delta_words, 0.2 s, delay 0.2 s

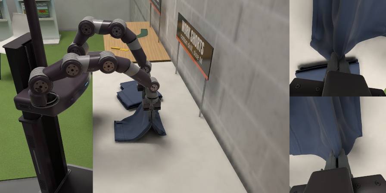R 56 929 1211, 0 100 0, 99 0 15, 9. L 19 930 1414, -2 100 0, -99 -2 -16, 8. Base. Camera 1857, 1 54 84, 100 -2 0

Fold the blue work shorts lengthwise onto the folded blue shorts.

R right 1 up 32 near 1 tipaway 0 close 4 L up 32 away 1 tipaway 0 close 2 B500500500
